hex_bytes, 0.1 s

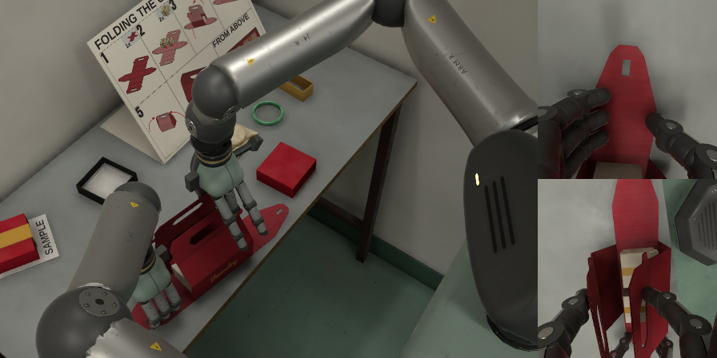R -93 954 676, -2 100 0, 68 1 -73, 47, tips 0 -43 152, 23 93 137, 0 21 151, -23 93 137. L -215 1069 546, 1 100 0, -69 0 72, 34, tips 0 27 145, 23 -25 147, 0 -25 147, -23 -24 146. Base. Camera 1089, 0 79 61, 100 0 0

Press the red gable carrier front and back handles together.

806838804800800800D2E80079980580082A7E08008A184E80082A7E0800800800800800800BEF800800800800800800800800800800800800800800800
